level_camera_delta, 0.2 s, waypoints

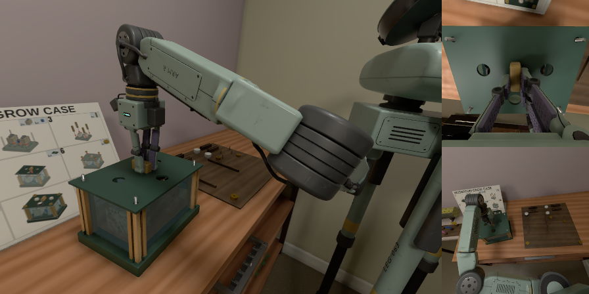R -156 217 437, 0 100 0, 42 0 91, 17. Base. Camera 395, 4 34 94, 99 -11 0

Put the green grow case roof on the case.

R500501500500500500491 B500500500
